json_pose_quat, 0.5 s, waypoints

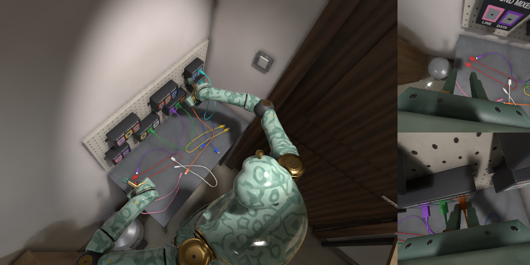R 659 -223 1009, 50 11 -86, 21 -98 0, 15. L 422 256 993, 49 8 -87, 17 -99 1, 30. Base. Camera 103 288 2103, 29 -36 -89, -62 -77 11
{"right": {"position": [0.659, -0.223, 1.009], "rotation": [0.029, -0.959, -0.103, -0.263], "gripper": 0.015}, "left": {"position": [0.422, 0.256, 0.993], "rotation": [0.019, -0.963, -0.083, -0.256], "gripper": 0.030}, "base": [0.000, 0.000, 0.000]}

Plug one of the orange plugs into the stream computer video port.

{"right": {"position": [0.661, -0.222, 1.008], "rotation": [0.032, -0.956, -0.103, -0.274], "gripper": 0.025}, "left": {"position": [0.425, 0.257, 0.992], "rotation": [0.019, -0.963, -0.083, -0.254]}, "base": [0.001, 0.000, 0.002]}
